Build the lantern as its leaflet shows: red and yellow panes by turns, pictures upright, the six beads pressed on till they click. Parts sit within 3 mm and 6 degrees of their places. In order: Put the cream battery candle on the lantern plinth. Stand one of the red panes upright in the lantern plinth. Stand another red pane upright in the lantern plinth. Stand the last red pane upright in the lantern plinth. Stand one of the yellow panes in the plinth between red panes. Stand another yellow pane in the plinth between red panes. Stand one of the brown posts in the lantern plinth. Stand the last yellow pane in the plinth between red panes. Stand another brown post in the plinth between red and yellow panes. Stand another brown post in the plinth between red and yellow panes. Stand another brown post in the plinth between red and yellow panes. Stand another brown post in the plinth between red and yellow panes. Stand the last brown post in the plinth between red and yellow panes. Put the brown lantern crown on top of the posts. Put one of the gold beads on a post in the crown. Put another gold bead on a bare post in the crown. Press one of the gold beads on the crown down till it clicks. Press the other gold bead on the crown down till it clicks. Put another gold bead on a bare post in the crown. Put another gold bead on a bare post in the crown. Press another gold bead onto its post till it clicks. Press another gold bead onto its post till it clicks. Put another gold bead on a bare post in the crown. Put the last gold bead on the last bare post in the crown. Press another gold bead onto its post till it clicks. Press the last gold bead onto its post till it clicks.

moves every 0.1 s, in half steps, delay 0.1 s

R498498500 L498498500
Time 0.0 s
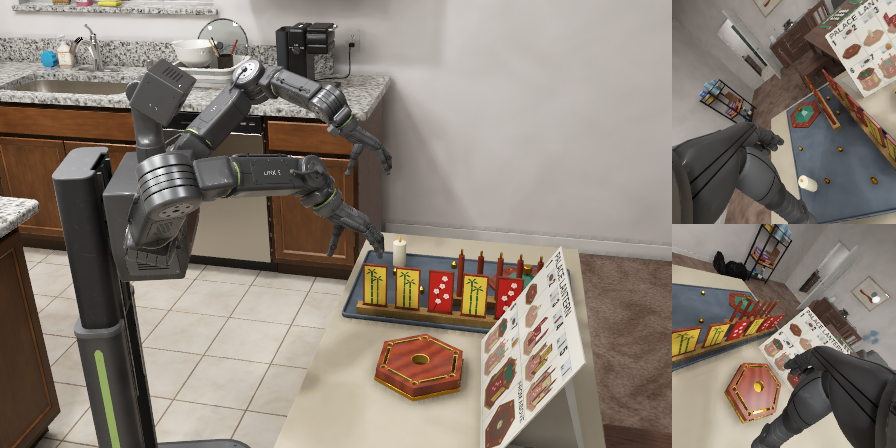C526 R509677577500600500600500507081t513490603i518589604m503590605r489590602l476588586e430618526 L520669669500600500400500493081t513510603i518411604m503410605r489410602l476412586e445625724

hold
Li501500500r500509501l500502501
Lm501500500r500536496l502520506
Li502500500m502500500r502554473l505545497
Lr502545457l506552474
Lr502522461l504534460
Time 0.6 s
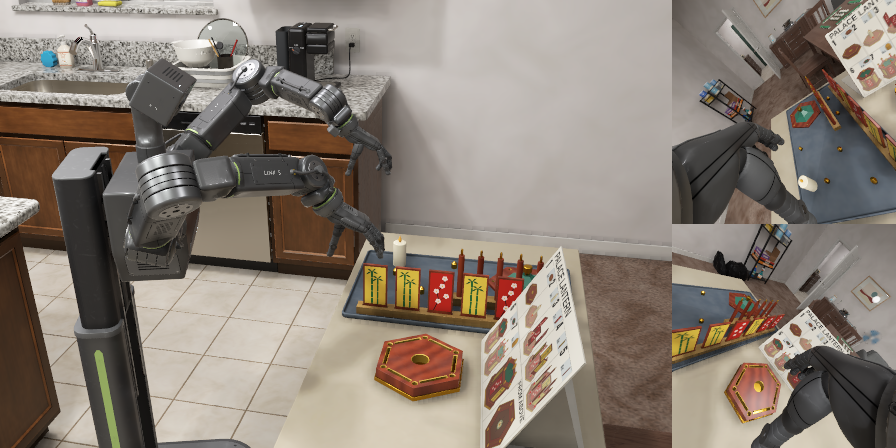C526 R509677577500600500600500507081t513490603i518589604m503590605r489590602l476588586e430618526 L520669669500600500400500493081t513510603i519411604m504410605r489445597l478433591e445625724

Ll502512467
Ll500501487
Lr500500498l501500498
Lr500500498l500500498
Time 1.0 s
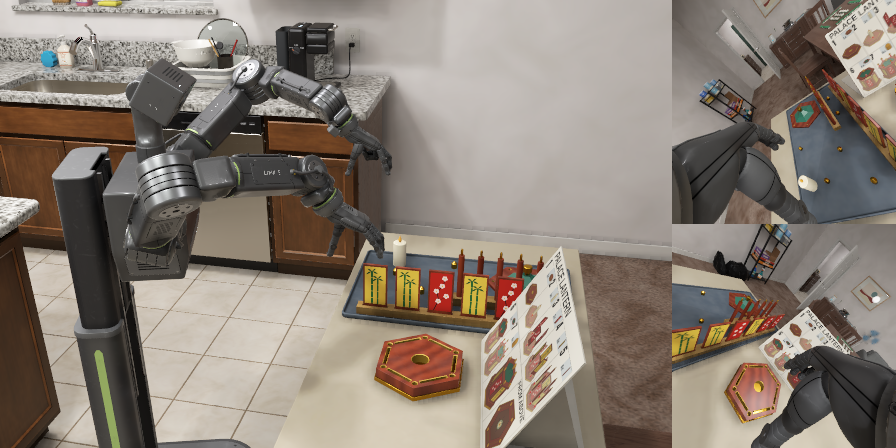C526 R509677577500600500600500507081t513490603i518589604m503590605r489590602l476588586e430618526 L520669669500600500400500493081t513511603i520411604m505410605r491467559l482468552e445625724

Ri501500500r500491501l500498501 Ll501500498
Rm501500500r500464495l502480506 Lr500500498
Ri502500500m502500500r502446473l505455497 Ll500499499
Rr502455456l506448474
Rl504466460 Lr500499499
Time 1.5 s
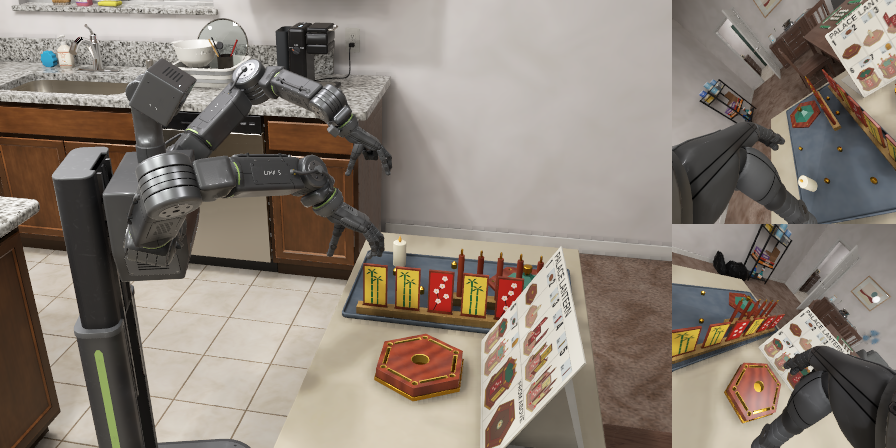C526 R509677577500600500600500507081t513490603i519589604m505590605r490544589l479555590e430618526 L520669669500600500400500493081t513511603i520411604m505410605r491467556l482468550e445625724

Rr501496480l502488467
Rl500499487
Rr500501496l500500496
R496494502l500501498 L496494502
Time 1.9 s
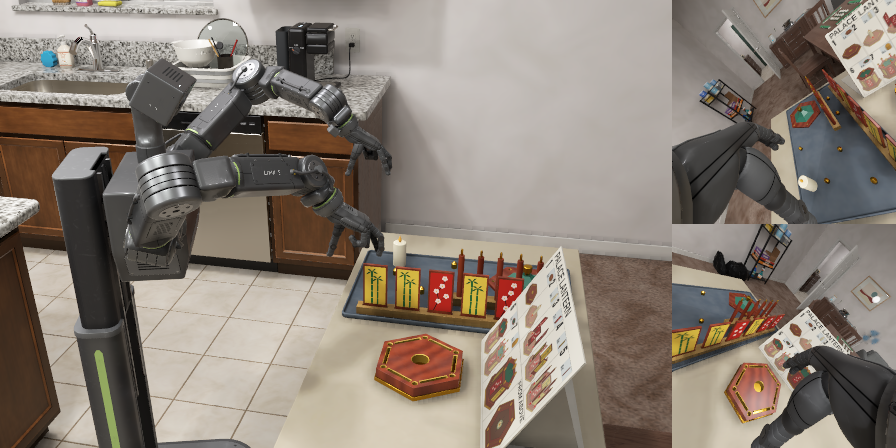C526 R509677577500600500600500507081t513489603i520589604m505590605r492533559l482532552e430618526 L520669669500600500400500493081t513511603i520411604m505410605r492466556l482467550e445625724

R496480502r500501497l500501498e502482502 L496480502e502484500
R498462500e502464502 L496462502e502466500
R498444500e502450502 L498444500e502450498
R498438500e502446502 L498438500e502446498
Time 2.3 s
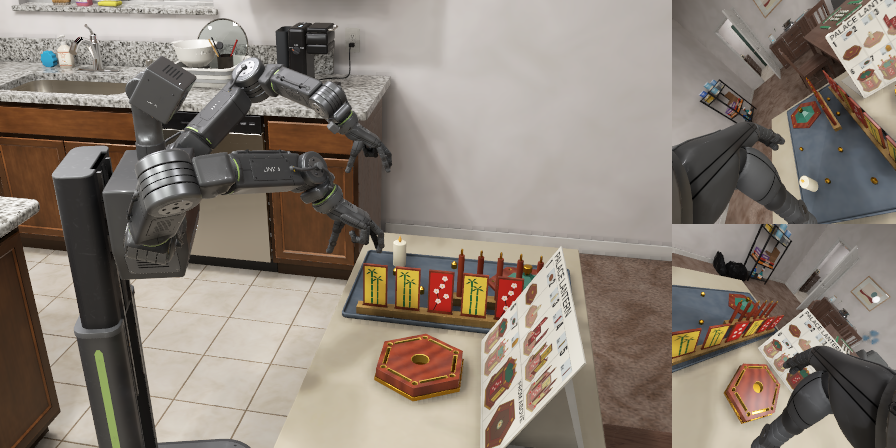C526 R509673577500600500600500507081t513489603i520589604m505590605r492534556l482533550e430613526 L520665669500600500400500493081t513511603i520411604m505410605r492466556l482467550e445620724

R496438500e502446502 L498438500e502446498
R496444500e502446502 L498444500e502446498
R498454502e504448502 L498454500e502450500
R498472502e506460502 L498472500e504462500
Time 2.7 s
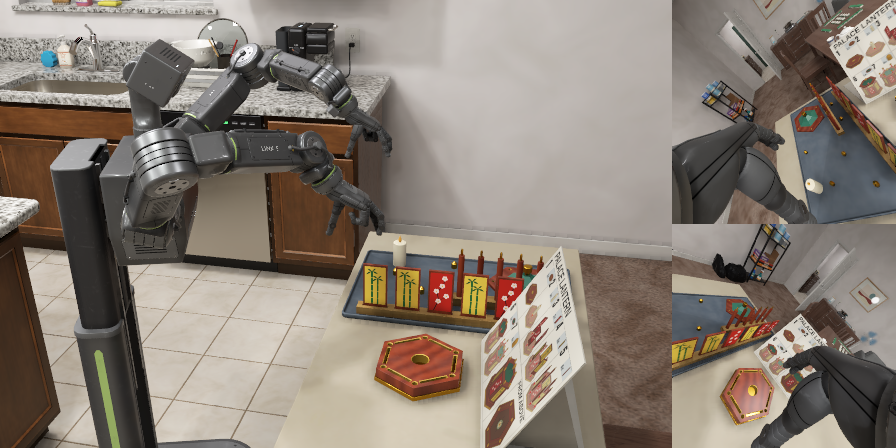C526 R509664577500600500600500507081t513489603i520589604m505590605r492534556l482533550e430606526 L520656669500600500400500493081t513511603i520411604m505410605r492466556l482467550e445613724

hold
R498496500
hold
hold
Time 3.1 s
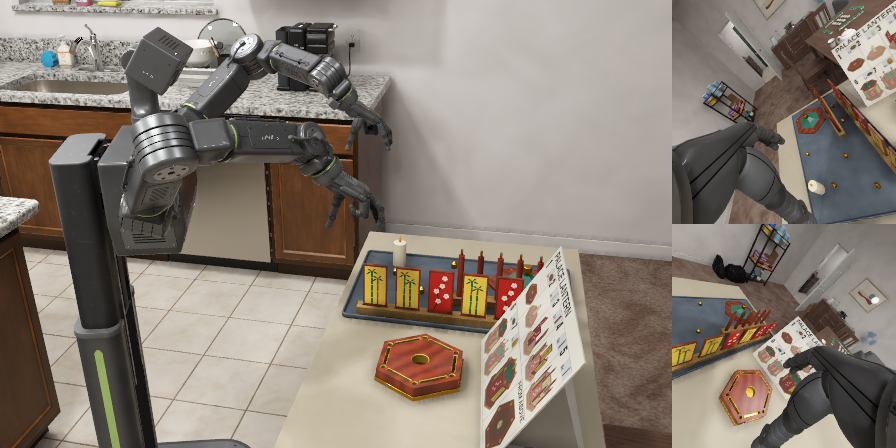C526 R509661577500600500600500507081t513489603i520589604m505590605r492534556l482533550e430601526 L520653669500600500400500493081t513511603i520411604m505410605r492466556l482467550e445608724

hold
hold
R496498496
R497496486500502500500
R496494466502504498500e483508485
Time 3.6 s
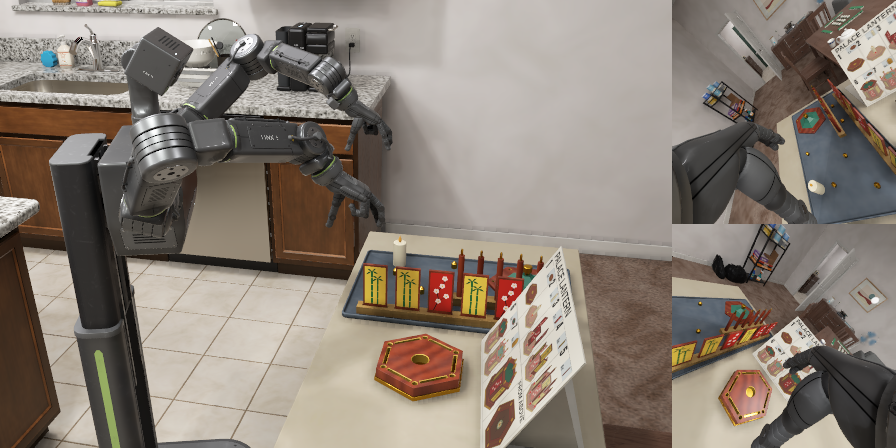C526 R509660577500600500600500507081t513489603i520589604m505590605r492534556l482533550e430602526 L520653669500600500400500493081t513511603i520411604m505410605r492466556l482467550e445608724

R495492442504506498500e469514474
R490492420508508498500e456524462 L496498500
R485496405510510497500e445536453
R481504397514510499500e441548447
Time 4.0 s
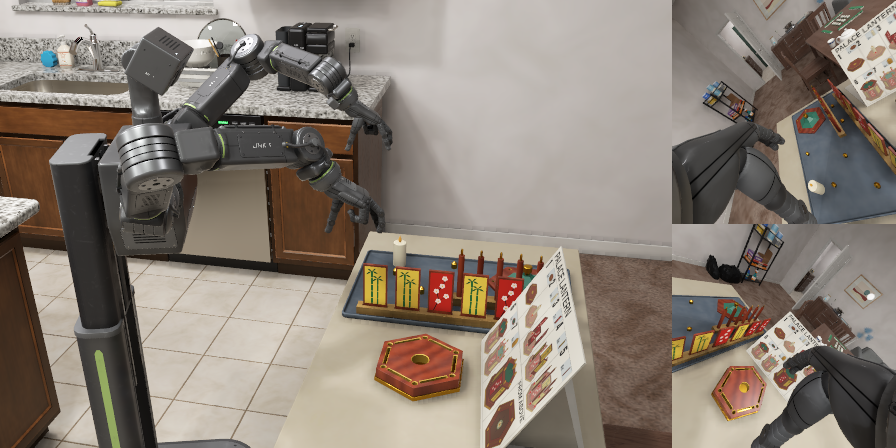C526 R508659565501600504600499503081t513489603i520589604m505590605r492534556l482533550e422606519 L520653669500600500400500493081t513511603i520411604m505410605r492466556l482467550e445608724

R475516395518506499500e439564443
R471532403522502501500e441582441
R472550421526494501500e449600441
R475568447530486500500e467616448
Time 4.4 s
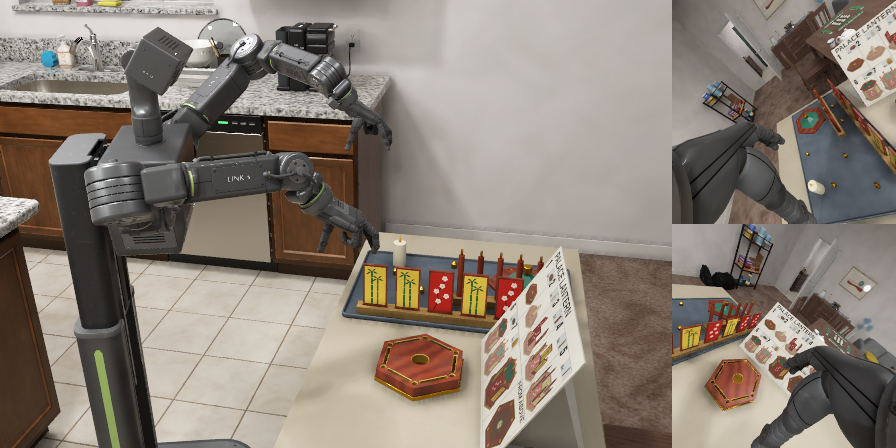C526 R504664548502598517600498501081t513489603i520589604m505590605r492534556l482533550e411620508 L520652669500600500400500493081t513511603i520411604m505410605r492466556l482467550e445608724

R481582485532476500500e486628455 L498498502
R491590526532464498500e510636465
R500588570532454494500e537638476
R508582612530442492500
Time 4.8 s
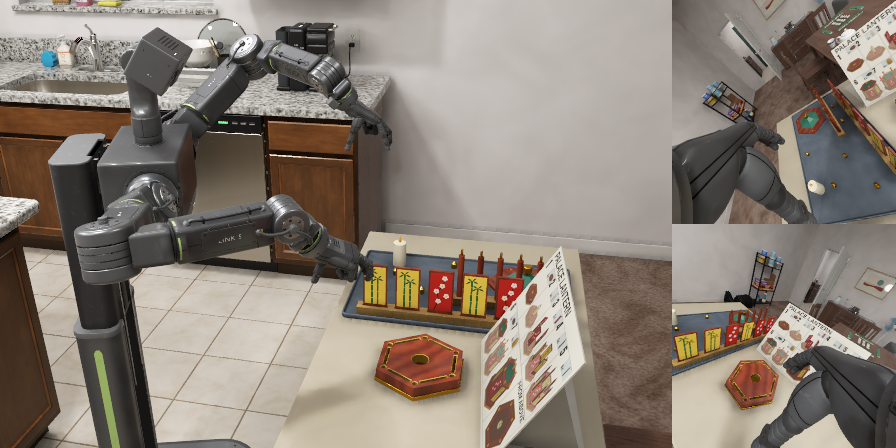C526 R502677548499594534599496515081t513489603i520589604m505590605r492534556l482533550e409636503 L520652669500600500400500493081t513511603i520411604m505410605r492466556l482467550e445608724

R512568650523432487500e593616509 Le502500498
R509554676517424483500e616596526
R502536690509420480500e630564541
R490524693503418476500e635532553
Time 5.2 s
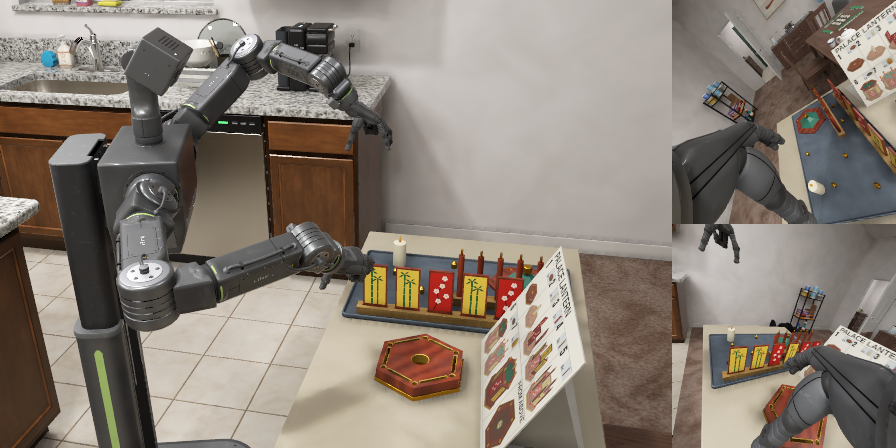C526 R504689577488589544581483556081t513489603i520589604m505590605r492534556l482533550e428659505 L520652669500600500400500493081t513511603i520411604m505410605r492466556l482467550e445608724

R479516683495418472500e631504561
R471512666488420471500e626474568
R465512640480426471500e616454574
R464514612476432471500e598438571 Le502500498
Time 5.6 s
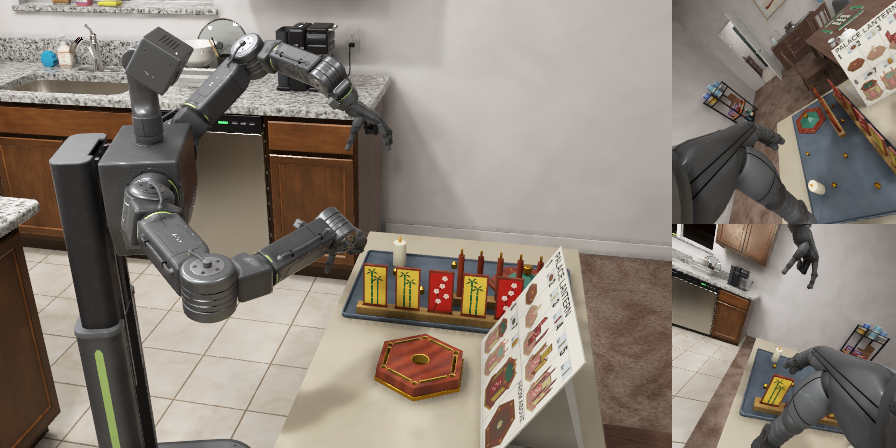C526 R501692603483592534547477585081t513489603i520589604m505590605r492534556l482533550e445659513 L520652669500600500400500493081t513511603i520411604m505410605r492466556l482467550e445608724

R468514586472440471500e580430570 Le502498498
R473516561473448473500e563426565
R480514539473456475500e547426558
R485512523477464479500e535436550
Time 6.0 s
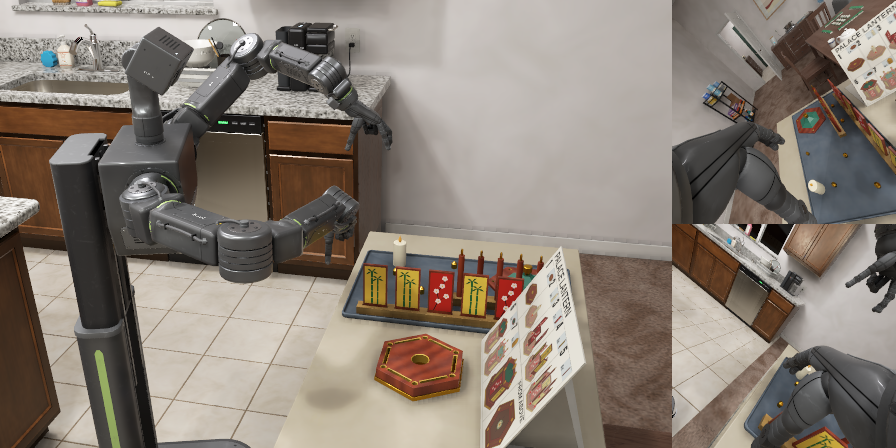C526 R496696618492599512508489599081t513489603i520589604m505590605r492534556l482533550e462645527 L520652669500600500400500493081t513511603i520411604m505410605r492466556l482467550e444608724

R491510513479472483500e524446541
R494508506483480487500e516460529
R498504502490488493500e509472520
hold
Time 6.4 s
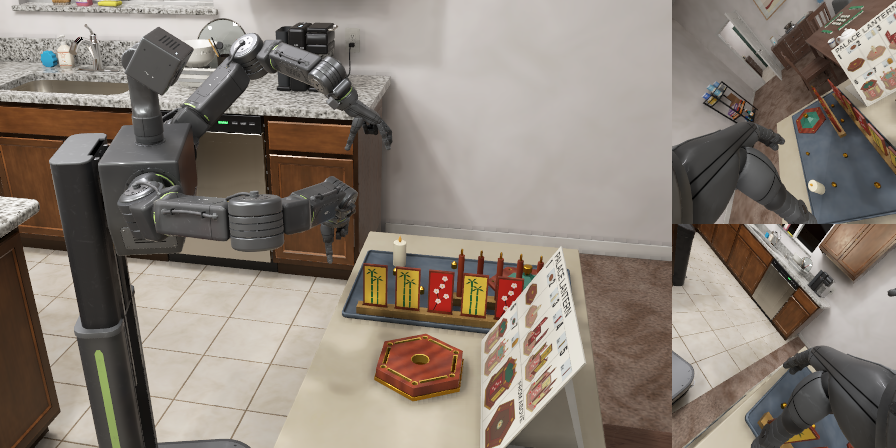C526 R495697619499600501494499600081t513489603i520589604m505590605r492534556l482533550e465638532 L520652669500600500400500493081t513511603i520411604m505410605r492466556l482467550e444608724

hold
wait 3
R496498500
R494498500
hold
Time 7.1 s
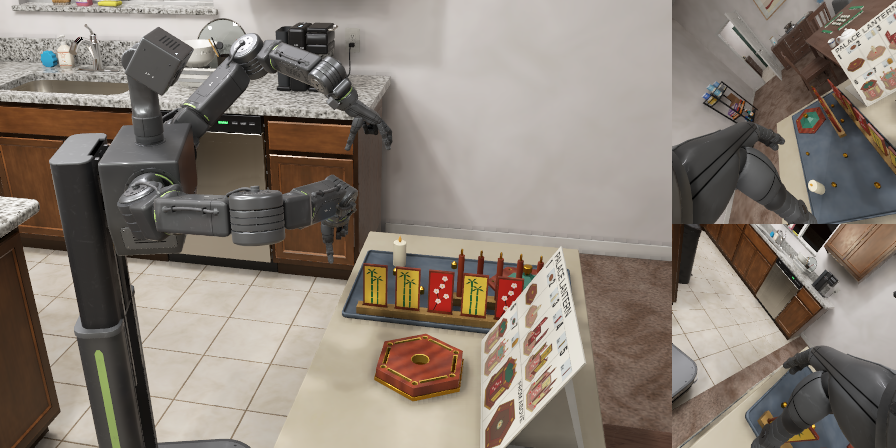C526 R495697619500600500493500600081t513489603i520589604m505590605r492534556l482533550e465636533 L520652669500600500400500493081t513511603i520411604m505410605r492466556l482467550e444608724

hold
hold
L489514513500508500500t500497501i500505501m500503500
L477534527500518500500t500492501i500511501m500508500
L464560546500530500500t500489501i500514501m500512500
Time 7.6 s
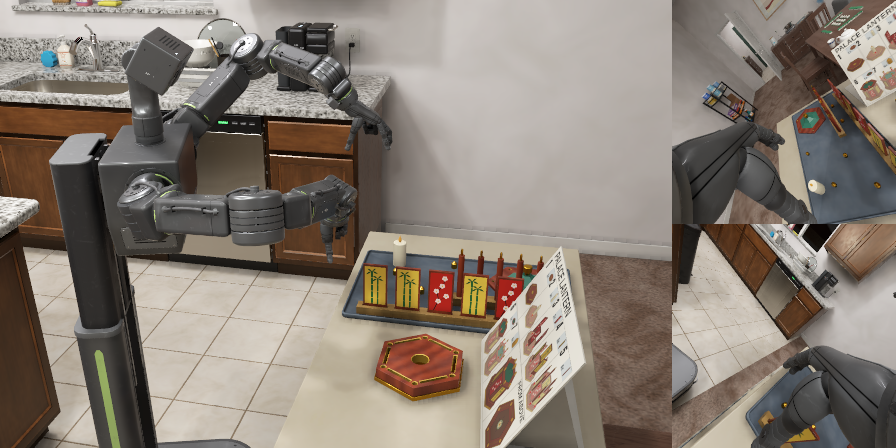C526 R495697619500600500493500600081t513489603i520589604m505590605r492534556l482533550e465636533 L520653670500600500400500494081t513510603i520412605m505411605r492466556l482467550e444608725

L453578561500540500500t500488500i500511500m500512500
L448588571500546500500t500494500i500504500m500505500
L444592573500548500500t500495500i500502500m500505500
L444594573500550500500t500494500i500503500
